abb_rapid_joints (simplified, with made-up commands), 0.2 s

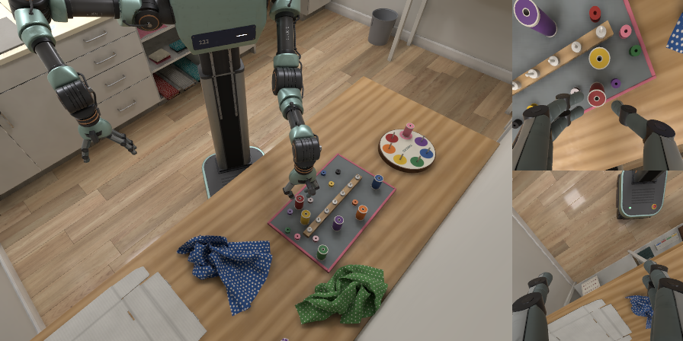R joints -19 110 112 -78 65 112, 415 -456 271, 0 0 -100, 0 100 0, 126, tips 0 -75 146, 12 74 147, -12 74 147. L joints 44 -11 50 -8 -95 97, 629 128 95, 0 0 -100, 0 -100 0, 39, tips 0 28 145, 12 -27 147, -12 -27 146. Torso joints 808. Base. Camera 1200 -154 1056, -59 13 -80, 26 96 -3
T_ROB_R: MoveAbsJ [-18.5,110.2,111.7,-78.1,65.4,112.4], v10, fine, tool0;
T_ROB_R: g_MoveTo 126.1;
T_ROB_R: Set_thumb [0.0,-74.9,145.6];
T_ROB_R: Set_index [11.5,73.6,146.7];
T_ROB_R: Set_middle [-11.5,73.6,146.7];
T_ROB_L: MoveAbsJ [44.4,-11.4,50.0,-8.3,-94.5,97.3], v10, fine, tool0;
T_ROB_L: g_MoveTo 38.5;
T_ROB_L: Set_thumb [0.0,28.4,145.5];
T_ROB_L: Set_index [11.5,-27.4,146.7];
T_ROB_L: Set_middle [-11.5,-27.1,146.4];
Set_torso [807.8];
Set_base [0.0,0.0,0.0];

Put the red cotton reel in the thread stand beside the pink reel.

T_ROB_R: MoveAbsJ [-18.6,110.3,111.7,-78.0,65.3,112.4], v10, fine, tool0;
T_ROB_L: MoveAbsJ [44.6,-11.3,48.0,-7.9,-92.8,97.5], v40, fine, tool0;
T_ROB_L: g_MoveTo 38.2;
T_ROB_L: Set_thumb [0.0,28.1,145.4];
T_ROB_L: Set_index [11.5,-26.9,146.6];
T_ROB_L: Set_middle [-11.5,-27.2,146.4];
Set_base [0.0,0.1,0.0];
